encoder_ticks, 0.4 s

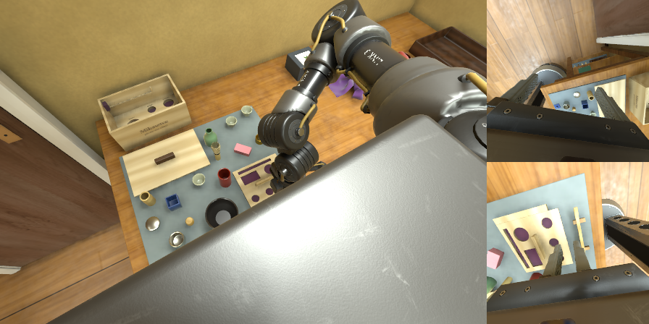R joints 76 31 -129 140 -67 -42 108, 252 -252 95, 0 0 -100, -100 7 0, 22. L joints 125 55 -128 128 -71 10 -144, 411 371 317, 0 0 -100, 84 -54 0, 110. Torso joints 862. Base. Head -30 62. Camera 106 -32 739, 41 -23 -88, -50 -87 0
2918,2404,584,3645,1286,1573,3281,22,3473,2670,587,3504,1237,2166,404,110,862,0,0,2048,1708,2754

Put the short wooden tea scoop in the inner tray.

2819,2396,570,3604,1303,1483,3244,22,3473,2668,587,3504,1237,2166,405,110,862,0,0,2048,1708,2754
